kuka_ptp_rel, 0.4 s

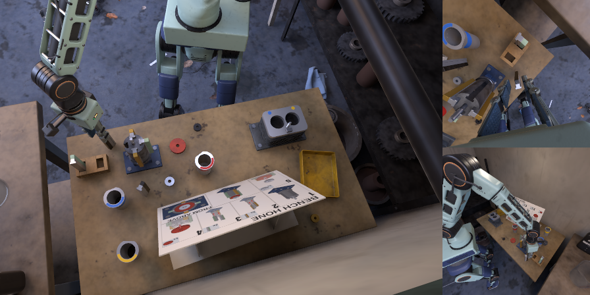R joints 29 34 -5 106 5 40 -20, 437 -264 934, 2 -1 -100, -30 -95 0, 32. Torso joints 403. Base. Camera 755 72 1765, -35 4 -94, -7 100 7

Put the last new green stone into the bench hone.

PTP_REL {A1 3.42, A2 0.70, A3 3.29, A4 -6.92, A5 -3.20, A6 5.97, A7 -12.77}
